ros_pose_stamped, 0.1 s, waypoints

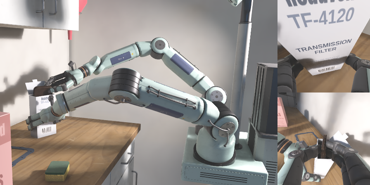R 841 92 1131, 56 74 -39, 82 -55 13, 8, tips 0 -16 176, 15 15 178, -15 15 177. L 865 121 966, 68 -50 -53, -59 -81 0, 105, tips 0 67 176, 15 -62 178, -15 -59 178. Camera 144 1338 1380, 20 -96 -18, -98 -21 4
right_pose: {position: {x: 0.8410, y: 0.0919, z: 1.1314}, orientation: {x: -0.717, y: -0.423, z: -0.512, w: 0.212}}
right_gripper: {position: 0.0083}
right_thumb: {thumb_x: 0.0000, thumb_y: -0.0157, thumb_z: 0.1758}
right_index: {index_x: 0.0152, index_y: 0.0153, index_z: 0.1775}
right_middle: {middle_x: -0.0152, middle_y: 0.0149, middle_z: 0.1774}
left_pose: {position: {x: 0.8649, y: 0.1207, z: 0.9661}, orientation: {x: 0.831, y: -0.272, z: 0.460, w: 0.152}}
left_gripper: {position: 0.1051}
left_thumb: {thumb_x: 0.0000, thumb_y: 0.0674, thumb_z: 0.1763}
left_index: {index_x: 0.0152, index_y: -0.0616, index_z: 0.1779}
left_middle: {middle_x: -0.0152, middle_y: -0.0589, middle_z: 0.1781}

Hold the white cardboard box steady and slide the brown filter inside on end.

right_pose: {position: {x: 0.8411, y: 0.0917, z: 1.1321}, orientation: {x: -0.718, y: -0.422, z: -0.511, w: 0.213}}
right_gripper: {position: 0.0000}
right_thumb: {thumb_x: 0.0000, thumb_y: -0.0137, thumb_z: 0.1748}
right_index: {index_x: 0.0152, index_y: 0.0133, index_z: 0.1766}
right_middle: {middle_x: -0.0152, middle_y: 0.0130, middle_z: 0.1765}
left_pose: {position: {x: 0.8654, y: 0.1209, z: 0.9665}, orientation: {x: 0.832, y: -0.272, z: 0.460, w: 0.153}}
left_gripper: {position: 0.0907}
left_thumb: {thumb_x: 0.0000, thumb_y: 0.0619, thumb_z: 0.1770}
left_index: {index_x: 0.0152, index_y: -0.0542, index_z: 0.1780}
left_middle: {middle_x: -0.0152, middle_y: -0.0530, middle_z: 0.1776}
